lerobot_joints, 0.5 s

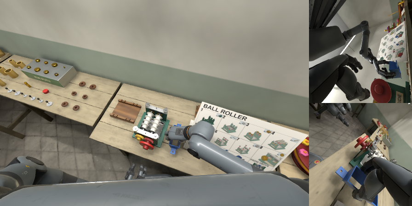R joints -12 48 -44 127 27 -50 -22, 339 -128 872, 11 -13 -98, 34 93 -9, 44, tips 17 14 123, 26 74 125, 6 75 125, -13 41 58. L joints 23 39 -119 75 -121 -101 104, 204 68 913, 91 -41 0, 27 61 -74, 62, tips 17 -8 123, 27 -86 124, 6 -86 124, -13 -40 67. Torso joints 814. Base. Head -3 56. Camera 122 -4 1556, 56 -3 -83, -5 -100 0
{"right_j1.pos": -11.7, "right_j2.pos": 48.0, "right_j3.pos": -44.1, "right_j4.pos": 126.9, "right_j5.pos": 26.6, "right_j6.pos": -49.8, "right_j7.pos": -22.4, "right_grip.pos": 46, "right_thumb_x.pos": 16.6, "right_thumb_y.pos": 14.4, "right_thumb_z.pos": 123.4, "right_index_x.pos": 26.0, "right_index_y.pos": 74.3, "right_index_z.pos": 124.5, "right_middle_x.pos": 5.6, "right_middle_y.pos": 75.1, "right_middle_z.pos": 124.6, "right_ring_x.pos": -13.4, "right_ring_y.pos": 41.3, "right_ring_z.pos": 58.1, "left_j1.pos": 22.5, "left_j2.pos": 38.9, "left_j3.pos": -118.6, "left_j4.pos": 74.8, "left_j5.pos": -120.9, "left_j6.pos": -101.1, "left_j7.pos": 104.0, "left_grip.pos": 65, "left_thumb_x.pos": 16.8, "left_thumb_y.pos": -7.7, "left_thumb_z.pos": 123.3, "left_index_x.pos": 27.2, "left_index_y.pos": -86.2, "left_index_z.pos": 124.4, "left_middle_x.pos": 5.6, "left_middle_y.pos": -86.2, "left_middle_z.pos": 124.4, "left_ring_x.pos": -13.1, "left_ring_y.pos": -40.2, "left_ring_z.pos": 66.6, "t1.pos": 813.6, "forward.pos": 0.0, "left.pos": 0.0, "turn_left.pos": 0.0, "pan.pos": -2.9, "tilt.pos": 56.0}

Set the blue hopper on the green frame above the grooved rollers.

{"right_j1.pos": -8.0, "right_j2.pos": 50.5, "right_j3.pos": -39.7, "right_j4.pos": 141.1, "right_j5.pos": 29.7, "right_j6.pos": -62.1, "right_j7.pos": -14.6, "right_grip.pos": 30, "right_thumb_x.pos": 18.2, "right_thumb_y.pos": 37.8, "right_thumb_z.pos": 119.5, "right_index_x.pos": 25.0, "right_index_y.pos": 62.3, "right_index_z.pos": 121.9, "right_middle_x.pos": 5.6, "right_middle_y.pos": 61.8, "right_middle_z.pos": 120.5, "right_ring_x.pos": -13.4, "right_ring_y.pos": 42.1, "right_ring_z.pos": 56.3, "left_j1.pos": 22.5, "left_j2.pos": 38.9, "left_j3.pos": -118.6, "left_j4.pos": 74.8, "left_j5.pos": -120.8, "left_j6.pos": -101.1, "left_j7.pos": 104.1, "left_grip.pos": 65, "left_thumb_x.pos": 17.0, "left_thumb_y.pos": -7.1, "left_thumb_z.pos": 123.3, "left_index_x.pos": 27.3, "left_index_y.pos": -86.4, "left_index_z.pos": 124.4, "left_middle_x.pos": 5.6, "left_middle_y.pos": -86.5, "left_middle_z.pos": 124.4, "left_ring_x.pos": -13.2, "left_ring_y.pos": -40.4, "left_ring_z.pos": 66.4, "t1.pos": 813.5, "forward.pos": 0.1, "left.pos": 0.0, "turn_left.pos": 0.0, "pan.pos": -3.0, "tilt.pos": 55.9}
